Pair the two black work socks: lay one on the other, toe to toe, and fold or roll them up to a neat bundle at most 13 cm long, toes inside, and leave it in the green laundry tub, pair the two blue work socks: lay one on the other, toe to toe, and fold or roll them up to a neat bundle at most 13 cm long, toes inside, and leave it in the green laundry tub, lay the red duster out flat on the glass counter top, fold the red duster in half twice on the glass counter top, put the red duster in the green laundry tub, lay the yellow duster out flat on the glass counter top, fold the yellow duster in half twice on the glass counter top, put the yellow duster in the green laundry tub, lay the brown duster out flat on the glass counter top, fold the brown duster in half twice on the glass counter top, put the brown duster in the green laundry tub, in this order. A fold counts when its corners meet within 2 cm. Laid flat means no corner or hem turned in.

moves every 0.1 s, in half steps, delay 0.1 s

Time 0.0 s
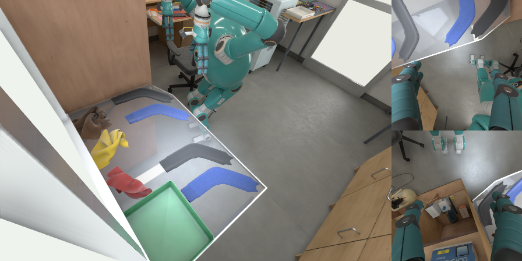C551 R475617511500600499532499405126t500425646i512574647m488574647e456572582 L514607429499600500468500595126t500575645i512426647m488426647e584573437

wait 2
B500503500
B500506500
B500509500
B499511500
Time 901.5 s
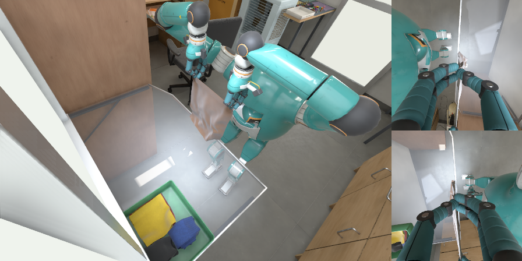C551 R515615419509599508578488561000t500495645i512504646m488506647e477587474 L549616377509599508423512437000t500508645i512495646m488496647e599567323

R538516530510498487500 L540516531510498487500
R531524523510498487500 L531524523510500487500
R521532515508500489500e500506511 L521534515508500489500
R513542510508500491500 L514542508510500490500
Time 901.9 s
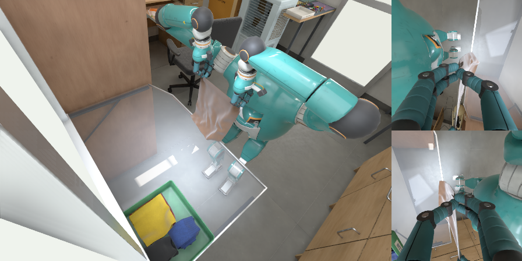C551 R523620425518597515576476561000t500495645i512504646m488506647e477588476 L558621384518597515426524438000t500508645i512495646m488496647e599569321

R509550506507500490500 L509548506510500490500
R504556501507500490500 L504556501508500491500
R499560499506500494500 L501560499504500493500
R494562494504500496500 L494562494504500493500
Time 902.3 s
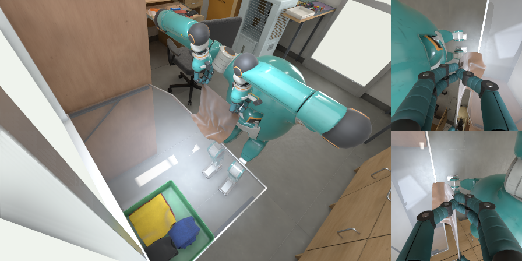C551 R525632426524595520574469559000t500495645i512504646m488506647e475592477 L559632385524595520427531439000t500508645i512495646m488496647e596575318

R489560489503500494500 L487560490506500494500
R476556482503500494500 L477556480
R466550475e493518493 L467550473501500499500
R459544468501500499500 L459544468501500499500e483528494
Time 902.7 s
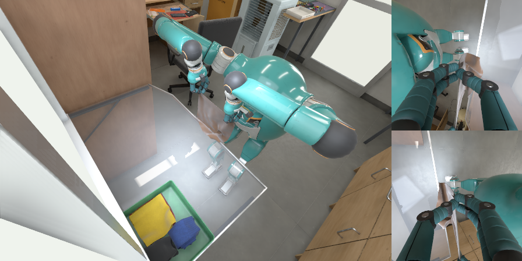C551 R520643422527594522573465558000t500495645i512504646m488506647e474597476 L555643381527594522428535440000t500508645i512495646m488496647e592582315

R455540463501500499500 L453542465501500499500e483524497
R452542463 L452540463501500499500
R450542462501500499500 L452540463501500499500
R450540462 L450538462501500499500
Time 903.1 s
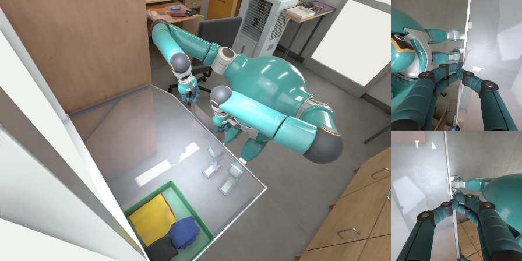C551 R511651414529593524573463558000t500495645i512504646m488506647e471602471 L545652373528593524429537440000t500507645i512495646m488496647e588588315

R450538462 L450538462
R452534463 L450536462
R452532463497500503500 L452532463497500503500
R452530463496498504500e496512476 L452528463497500506500
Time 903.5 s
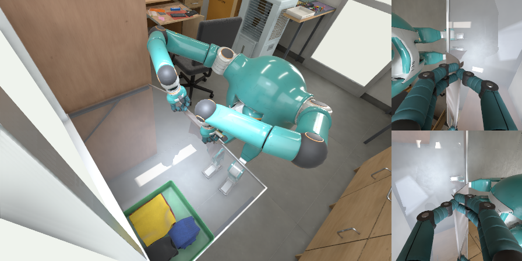C551 R500659406528593523573463558000t500495645i512504646m488506647e470607466 L534659365528593523429537440000t500507645i512495646m488496647e583595315

R452528463496500504500e496510476 L453526465497500506500
R452526463497500506500e497508475 L452528463496500504500
R453526465497500506500 L452528463496500504500
R453526465496500504500 L452526463496500504500
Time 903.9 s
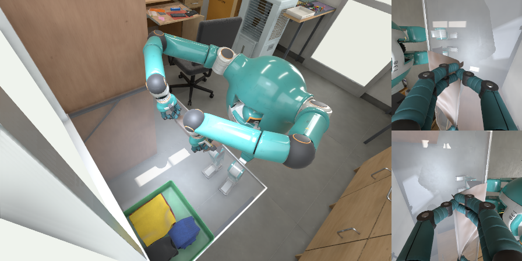C551 R491664399526594522573466559000t500495645i512504646m488506647e469608461 L525664358526594521428534440000t500507645i512495646m488496647e579598317

R455524463496500504500 L455522466497500506500
R456520468496500507500 L456520468496500507500
R457516469494500509500 L457516469493500507500
R460512469493500507500 L459512470493500507500
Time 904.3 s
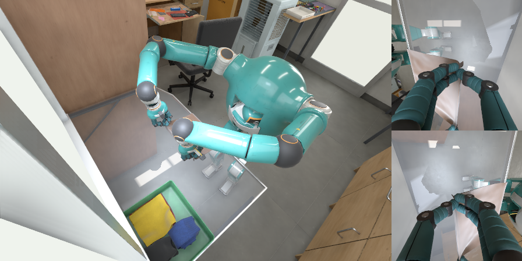C551 R481669392523596519575471560000t500495645i512504646m488506647e469612456 L516669351522596519427529439000t500508645i512495646m488496647e575603320

R460510469493500507500 L460512469494500509500
R463510472494500509500 L462512470494500509500
R465510473493500510500e501500484 L463510475494500509500
R466510475493500510500e503494489 L467508476492500509500
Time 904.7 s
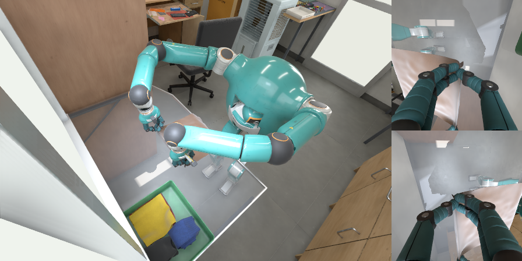C551 R473671385518597515576477561000t500495645i512504646m488506647e469613451 L507671344517597515425523438000t500508645i512496646m488496647e571605323

R470506476490500510500e501496493 L469506477490500510500
R472508477489500511500 L472508477490500513500
R474508480492500511500 L473508479492500511500
R473504479492500511500 L473504479492500511500
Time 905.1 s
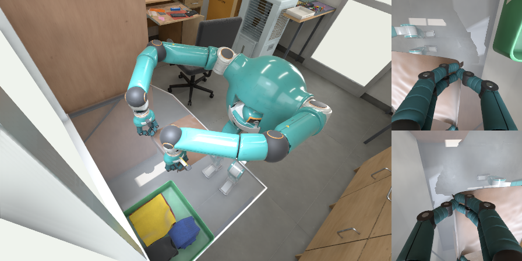C551 R465673380509599508577488562000t500495645i512504646m488506647e469613449 L500673338509599508424512437000t500508645i512496646m488496647e568606326

R476506479492500511500 L476506482492500511500
R486504489 L486506489
R496502496497500503500 L494502497497500503500
R500500500
